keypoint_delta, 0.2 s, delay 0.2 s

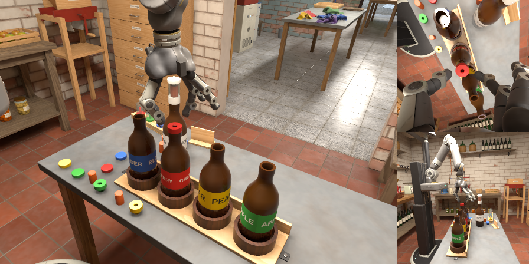R -55 328 630, 5 100 3, 83 -6 55, 51, tips 0 -37 175, 30 110 168, 0 37 178, -30 110 168. Camera 612, 2 52 85, 100 -3 0

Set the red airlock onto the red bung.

R471454569496500497503500502t500498501i500514490m500500500r500514490
